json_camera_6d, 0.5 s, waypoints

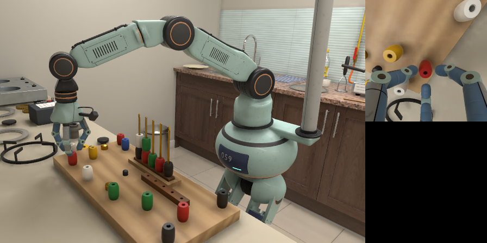R -343 81 878, -3 95 31, -75 18 -64, 34, tips 0 -25 147, 22 13 146, -21 12 147. Base. Camera 450, 4 -95 -31
{"arm": {"position": [-0.343, 0.081, 0.878], "rotation": [0.665, 0.257, -0.701, -0.746, 0.185, -0.640], "gripper": 0.034, "thumb": [0.000, -0.025, 0.147], "index": [0.022, 0.013, 0.146], "middle": [-0.021, 0.012, 0.147]}, "base": [0.000, 0.000, 0.000]}

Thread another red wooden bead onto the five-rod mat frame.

{"arm": {"position": [-0.343, 0.102, 0.885], "rotation": [0.665, 0.257, -0.701, -0.746, 0.184, -0.640], "gripper": 0.010, "thumb": [0.000, -0.021, 0.146], "index": [0.015, 0.009, 0.147], "middle": [-0.017, 0.010, 0.146]}, "base": [0.000, 0.000, 0.000]}
